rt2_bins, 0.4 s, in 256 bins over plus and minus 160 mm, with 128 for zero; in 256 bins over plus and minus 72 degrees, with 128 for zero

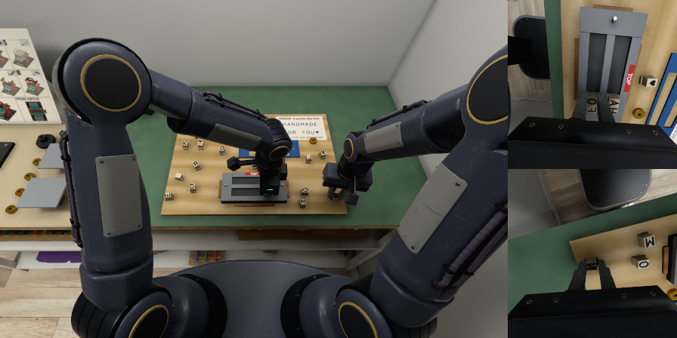R 364 -236 855, 0 0 -100, 16 99 0, 22. L 373 -38 867, 0 0 -100, 100 0 0, 17. Base. Head 0 58. Camera 42 -1 1497, 54 0 -84, 0 -100 0

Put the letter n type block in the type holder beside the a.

0 128 128 130 128 128 128 255 128 128 129 128 128 128 186 128 128 128 128 128
